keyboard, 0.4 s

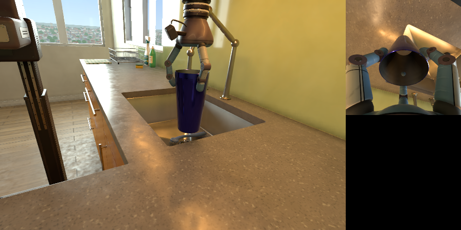R 55 110 474, 2 100 -5, -35 6 94, 76, tips 0 -46 146, 40 23 146, -41 23 146. Camera 1197, 2 40 92, 100 -5 0

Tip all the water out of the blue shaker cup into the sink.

> r17 w40 k14 q4 l7 x15 middle 1 2 0
